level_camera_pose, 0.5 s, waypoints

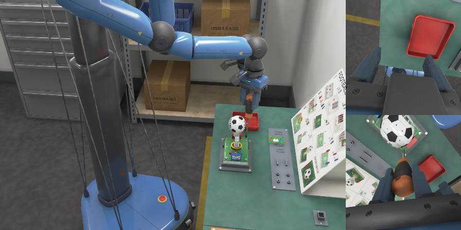R 256 840 1183, 0 100 0, -71 0 70, 33. L 268 930 1393, 0 100 0, -14 0 -99, 82. Base. Camera 1045, -2 60 80, 100 3 0
R564710546500600500429500570033 L567733598500600500486500401082 B500500500

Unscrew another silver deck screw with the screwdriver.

R564711546500600500408499460000
